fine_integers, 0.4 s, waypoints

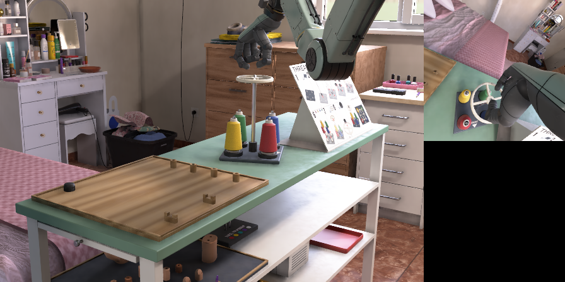R 583 -342 268, -14 11 -98, 97 -19 -16, 16, tips 22 32 129, 23 81 131, 8 53 89, -13 49 80. Base. Camera -245 1083 464, 55 -80 -25, -82 -57 1
58330,-34178,26792,-22941,-18827,594,1636,2235,3164,12870,2302,8150,13073,781,5270,8927,-1324,4856,7957,0,0,0

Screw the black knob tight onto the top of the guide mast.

60152,-30357,28278,-22649,-19354,434,1695,2248,3257,12848,2303,8153,13070,782,5284,8908,-1322,4800,7881,10,0,-2
